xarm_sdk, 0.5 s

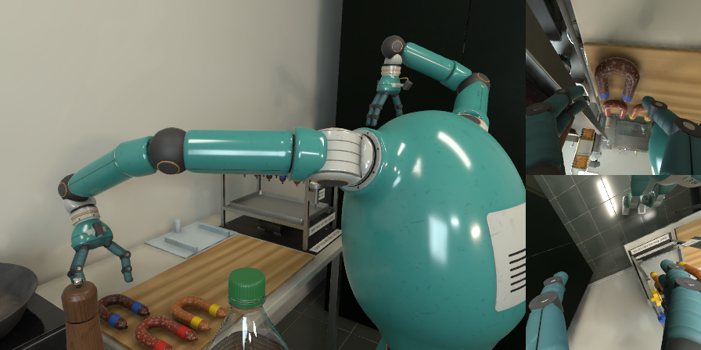R 329 -279 402, 0 0 -100, 0 100 0, 126, tips 0 -75 146, 12 74 147, -12 74 147. L 327 631 76, -57 -12 -81, 33 -94 -9, 81, tips 0 49 145, 12 -49 147, -12 -48 146. Base. Camera -476 757 504, 81 -54 -23, -55 -83 1
right.set_servo_cartesian([329.4, -278.6, 402.5, 179.9, 0.1, 179.9])
right.set_gripper_position(850)
right.move_thumb(0.0, -74.9, 145.6)
right.move_index(11.5, 73.7, 146.7)
right.move_middle(-11.5, 73.7, 146.7)
left.set_servo_cartesian([327.0, 630.8, 75.8, -173.7, 34.9, 23.2])
left.set_gripper_position(545)
left.move_thumb(0.0, 49.4, 145.2)
left.move_index(11.5, -48.8, 146.9)
left.move_middle(-11.5, -48.2, 146.4)
base.move(0.0, 0.0, 0.0)

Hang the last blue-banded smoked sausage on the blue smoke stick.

right.set_servo_cartesian([329.3, -278.7, 402.3, 179.9, 0.1, 179.9])
right.move_index(11.5, 73.6, 146.8)
left.set_servo_cartesian([323.3, 628.5, 34.6, -173.6, 35.4, 23.8])
left.set_gripper_position(548)
left.move_thumb(0.0, 49.5, 145.6)
left.move_index(11.5, -49.4, 146.8)
left.move_middle(-11.5, -49.0, 146.4)
